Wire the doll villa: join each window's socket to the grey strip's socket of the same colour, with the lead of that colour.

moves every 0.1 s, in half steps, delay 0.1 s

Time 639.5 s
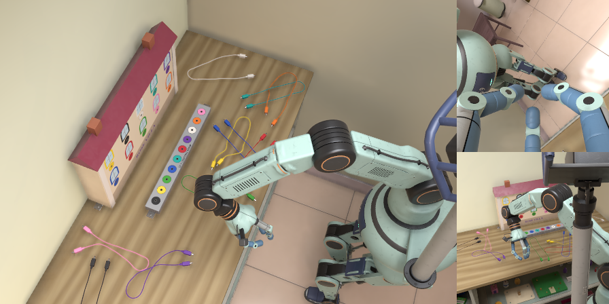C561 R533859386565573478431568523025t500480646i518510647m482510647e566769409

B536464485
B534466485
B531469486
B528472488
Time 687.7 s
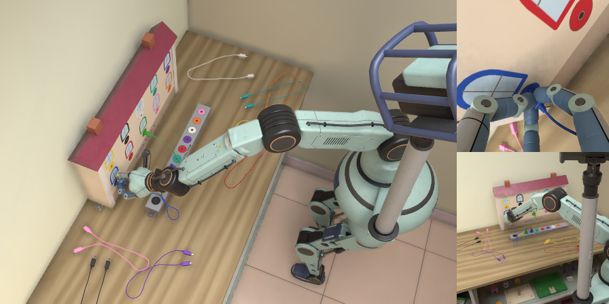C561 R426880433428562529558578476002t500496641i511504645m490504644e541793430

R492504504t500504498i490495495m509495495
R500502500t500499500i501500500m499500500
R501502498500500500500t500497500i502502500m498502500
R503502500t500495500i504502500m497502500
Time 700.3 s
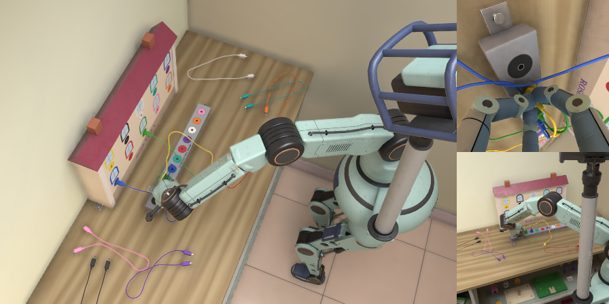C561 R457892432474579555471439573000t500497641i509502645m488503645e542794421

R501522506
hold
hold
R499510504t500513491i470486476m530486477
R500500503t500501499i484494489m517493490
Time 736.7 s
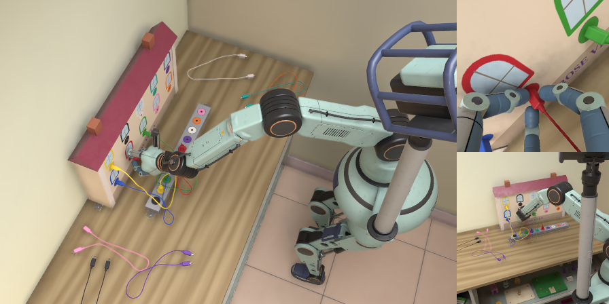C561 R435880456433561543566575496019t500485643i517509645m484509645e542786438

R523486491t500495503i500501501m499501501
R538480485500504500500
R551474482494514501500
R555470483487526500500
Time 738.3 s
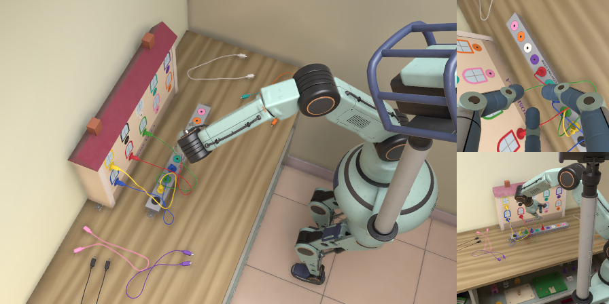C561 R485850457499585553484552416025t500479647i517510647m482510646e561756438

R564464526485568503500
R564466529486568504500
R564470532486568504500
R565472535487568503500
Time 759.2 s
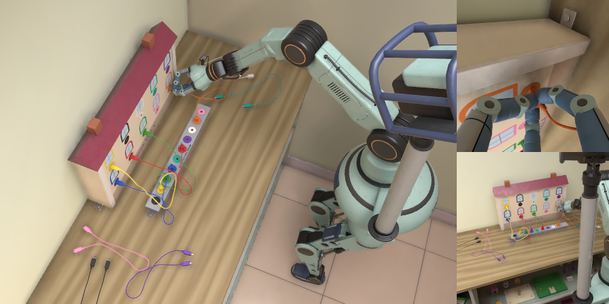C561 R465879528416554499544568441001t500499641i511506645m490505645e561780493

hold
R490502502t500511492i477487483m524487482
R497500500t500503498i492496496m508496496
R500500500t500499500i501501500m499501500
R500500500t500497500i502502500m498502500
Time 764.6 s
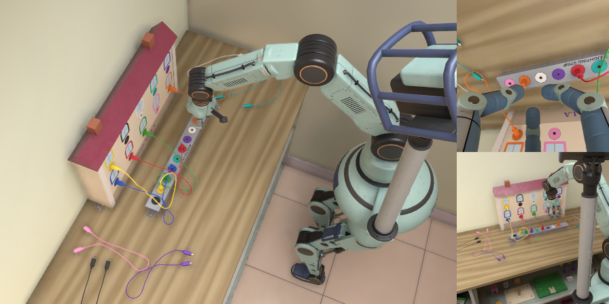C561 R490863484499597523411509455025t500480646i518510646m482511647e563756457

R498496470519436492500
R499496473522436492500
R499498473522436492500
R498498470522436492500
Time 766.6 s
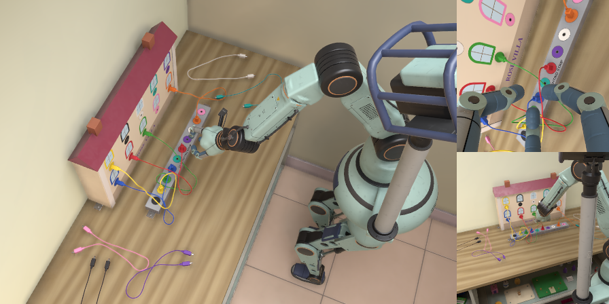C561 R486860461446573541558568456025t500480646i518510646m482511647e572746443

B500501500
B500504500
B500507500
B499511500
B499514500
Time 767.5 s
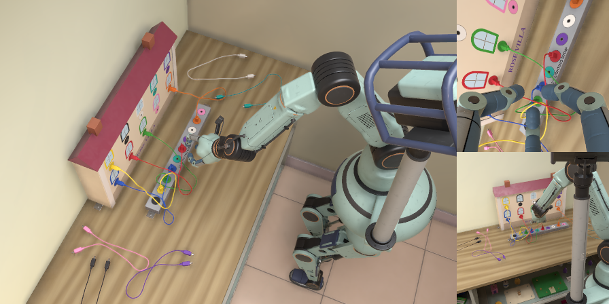C561 R482860451446573541558568456025t500480646i518510646m482511647e568746432

B500530500
B499532501
B499534501
B500535501
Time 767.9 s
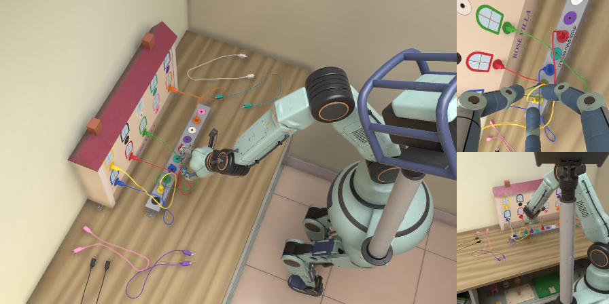C561 R477860439446573541559568456025t500480646i518510646m482511647e563746419

B500536501
B499538501
B499539500
B500539500
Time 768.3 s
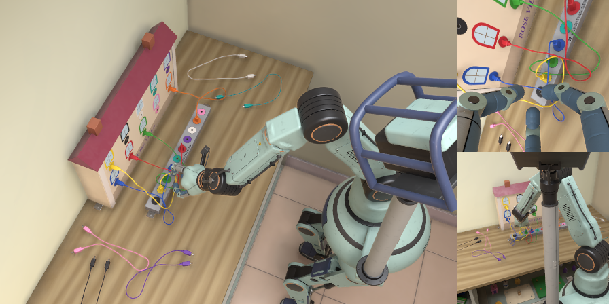C561 R471860423446573541559568456025t500480646i518510646m482511647e557746404

B500539501
B500539501
B499538501
B499536501
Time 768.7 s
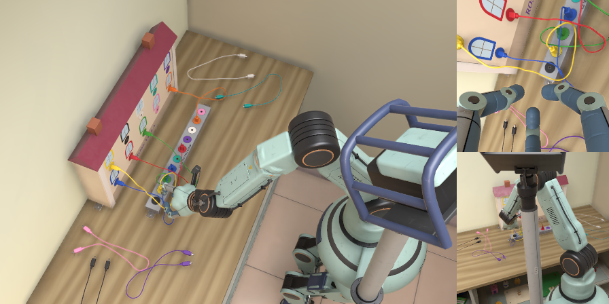C561 R465860407446573541559568456025t500480646i518510646m482511647e551746388

B499535501
B500533501
B500531501
B500529500
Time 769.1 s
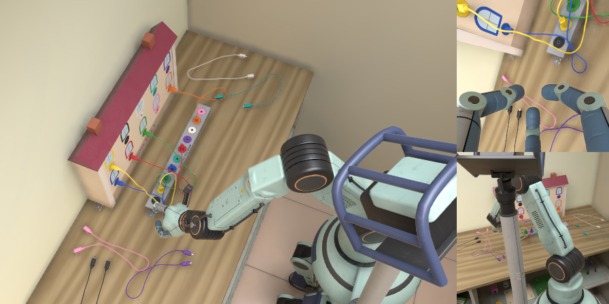C561 R459860393445573541559568456025t500480646i518510646m482511647e546746375

B500526500
B500524500
B499521501
B499517501
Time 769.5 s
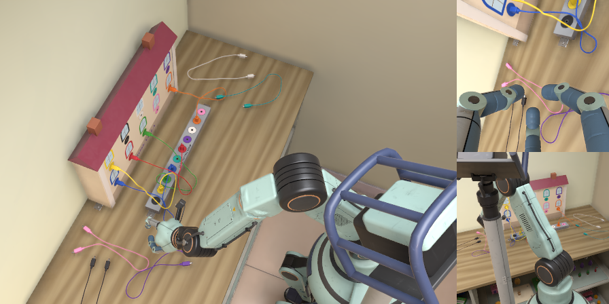C561 R455860382445573541559568456025t500480646i518510646m482511647e542746365

B500513500
B500510500
B500507500
hold
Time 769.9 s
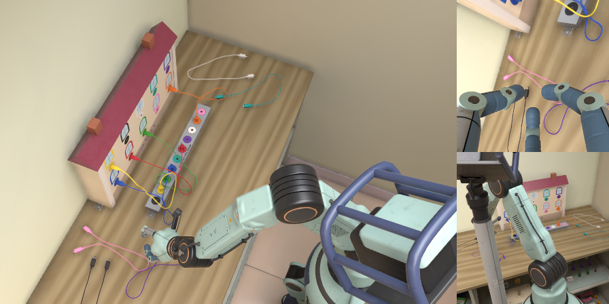C561 R453860377445573541559568457025t500480646i518510646m482511647e540746360

hold
hold
hold
hold
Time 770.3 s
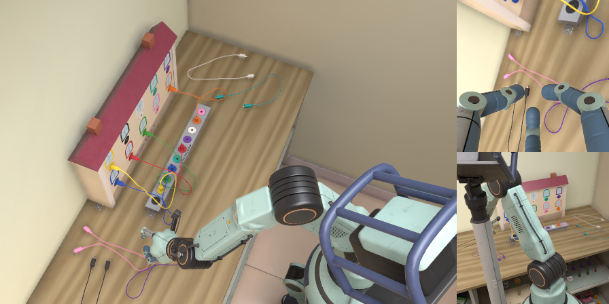C561 R453860377445573541559568456025t500480646i518510646m482511647e540746360

R471510510
R440522523
R417534533
R406540537
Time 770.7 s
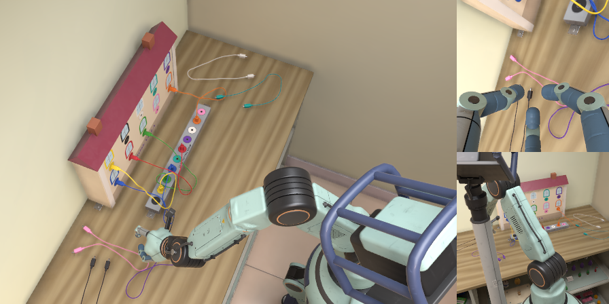C561 R445863380446573541559568456025t500480646i518510646m482511647e532753362

R403544537
R404548538
R406554537
R411560536
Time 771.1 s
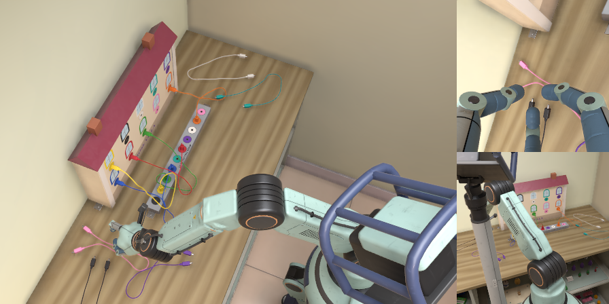C561 R424873388446574541559568456025t500480646i518510646m482511647e518770365

R425560532
R440558526
R459550518
R477540512
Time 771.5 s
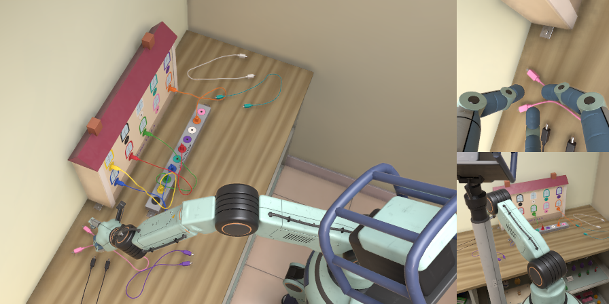C561 R410885394446574541559567456025t500480646i518510646m482511647e511784367

R489522507
R496508502
hold
hold
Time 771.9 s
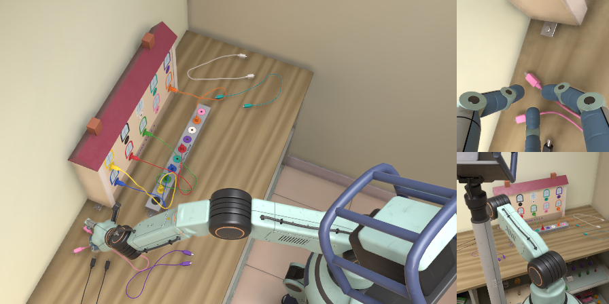C561 R407890395446573541559568456025t500480646i518510646m482511647e509790368

R484510510
R469522522500502500500
R467530525
R475528518502502501500
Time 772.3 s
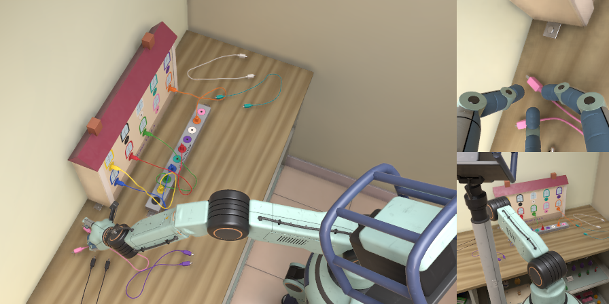C561 R403893398446574541559568456025t500480646i518510646m482511647e506798369

R484526510
R492520506
R496512505499500502500
hold
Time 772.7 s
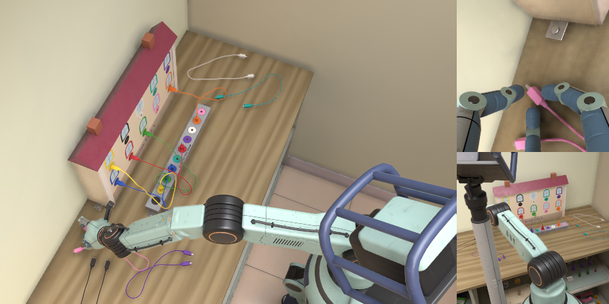C561 R400898400446573542558568456025t500480646i518510646m482510647e505804370

R500500500
hold
Rt500504500i496498500m504498500
R500502500
R500504500t500504500i496498500m505497500
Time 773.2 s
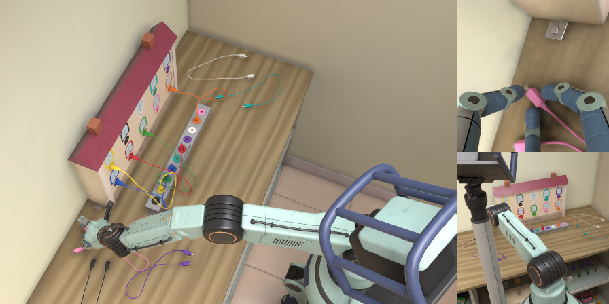C561 R400898400446573541558568455021t500482646i516509646m484509647e505804370

Rt500504500i496498500m505497500
R500502500t500504500i496498500m505498500
Rt500502500i500499500m501500499
R500498500t500505497i492496495m509496494
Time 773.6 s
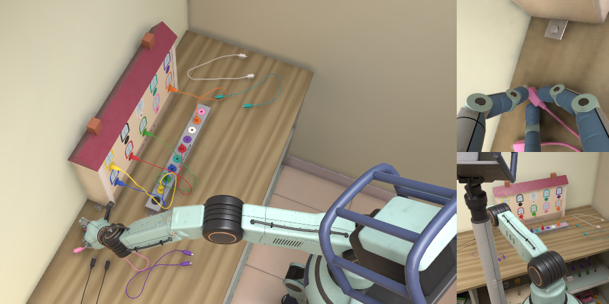C561 R400899400446573541558568455012t500487646i513507647m488506647e505804370

R500492500t500511493i483491489m518491488
R500484500t500517490i476487483m524487483
R500476500t500518488i470486477m529485477
R500474500t500517489i468486475m531486475
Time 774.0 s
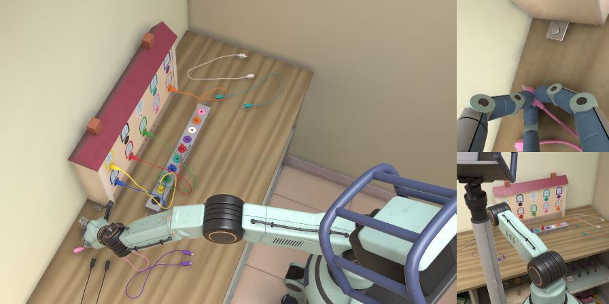C561 R400897400446573541558568455004t500494642i512503645m490503644e506802370

R500482500i469487476
Rt500515490i470488477m530488476
Rt500514491i470489478m530488478
Rt500513491i471489478m529489478
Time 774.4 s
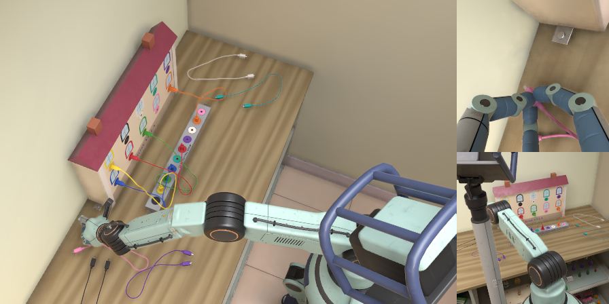C561 R400894400446573541558568455002t500494642i511502644m490502644e506800370

R503496500500502500500t500514490i469489476m531488476
R515474497497508500500t500516489i468488475m532487474
R532450495493514499500i467488474m533487473
R555430493491520498500
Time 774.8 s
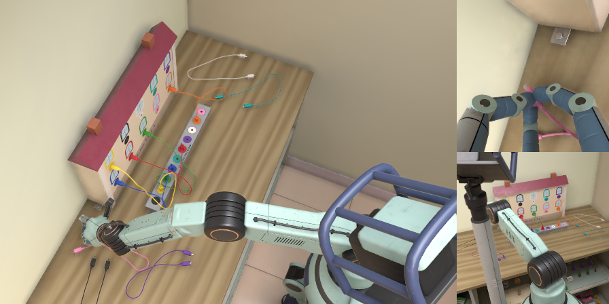C561 R402890400447574542556568452002t500495642i511502644m490502644e508793370

R573422493488526498500
R583420490487528497500m533488473
R589422490487530497500
R589422490486530499500i467489474
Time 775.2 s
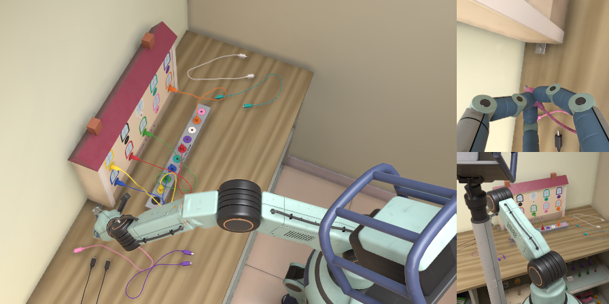C561 R418874399456578545546563437002t500495642i511502644m490502644e517772368

R590422491486530499500t500515490
R592424492487528497500
R592424492484528497500i466489473m534488472
R590426494484528497500
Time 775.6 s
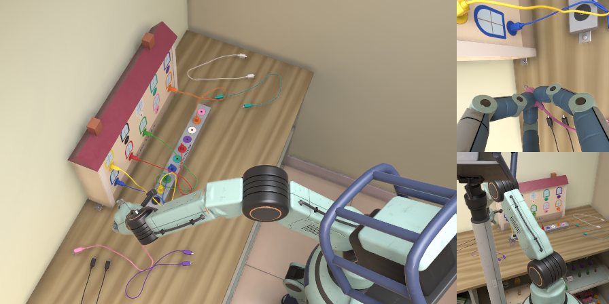C561 R438857397465582545531555423002t500495642i511503644m490502644e532753367

R593426496486530499500t500514490
R593428496486528499500
R593426496484528500500t500514491
R595428498484528500500m534488471
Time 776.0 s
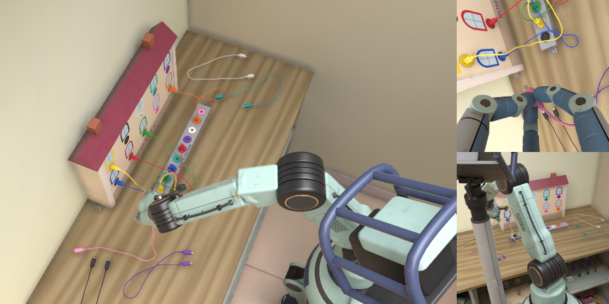C561 R458842396474587542514546412002t500495642i511503644m490503644e550740367

R597430499486528499500t500513491
R597430502486528499500i466489472m535488471
R596430503484528500500
R596430506485528503500i465489472
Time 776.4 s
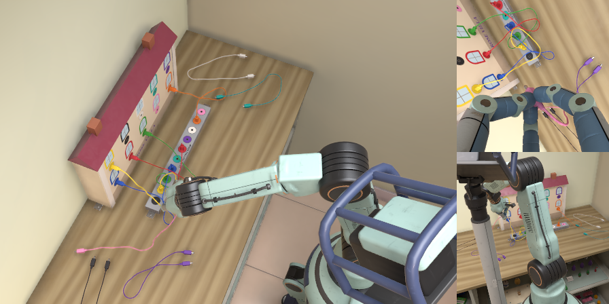C561 R479827396480591537495536407002t500495642i511503644m490503644e572731367

R598432510485528503500t500513492
R598434513486528501500m535488470
R598438516486526501500t500512492
R600440523485526503500
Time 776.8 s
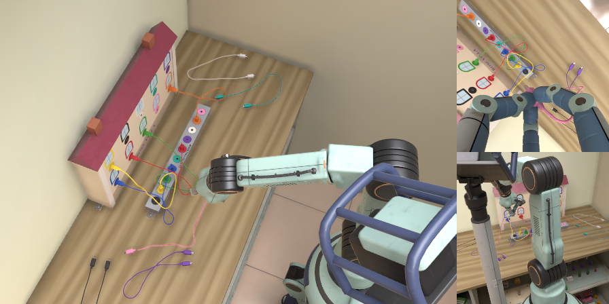C561 R498814397484594531478527406002t500495642i511503644m490503644e589727365

R599442527485526503500i465489471
R597448536485526503500
R591456543485524503500m536488469
R580468550487522503500
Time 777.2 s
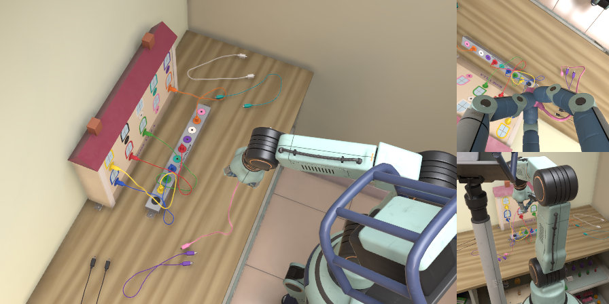C561 R521801404485597522458514410002t500495642i511503644m490502644e609728354

R568480556489520504500t500511493i464489471
R555492563490518502500
R543504571490518502500
R531522585489520504500
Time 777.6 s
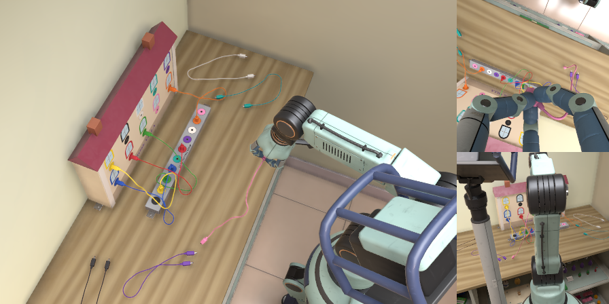C561 R534798414485598516447505416002t500495642i511503644m490502644e607729347

R519526572491516505500
R506514536497508503500i465490471
R502502507
Rt500510493i464490471
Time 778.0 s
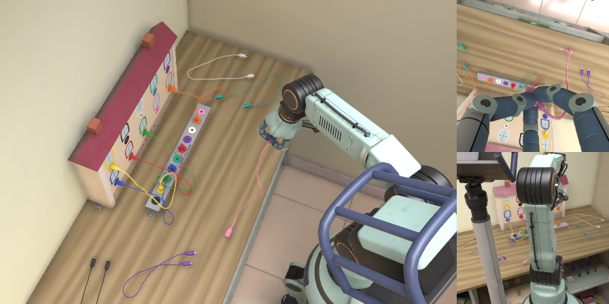C561 R538801428483598511438498422002t500495642i511503644m490502644e597728350

hold
Rt500510494m536489469
Ri465490472
hold
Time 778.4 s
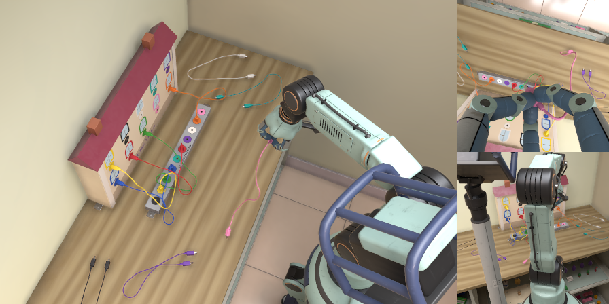C561 R538801428483598512438499422002t500495642i511503644m490502644e597728350

Rm537489469
Rt500510494i464490471
hold
hold
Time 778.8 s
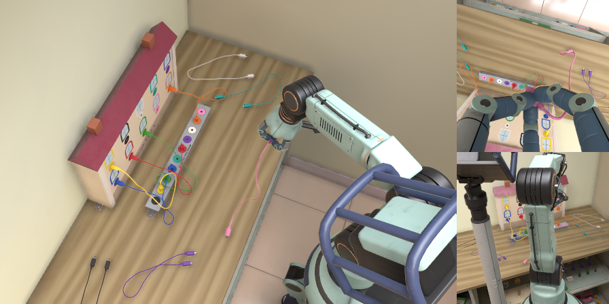C561 R538801428483598512438499422002t500494642i511503644m490503644e597728350

Rt500509494m536490469
hold
Rt500509495i464491472
Rm537490469
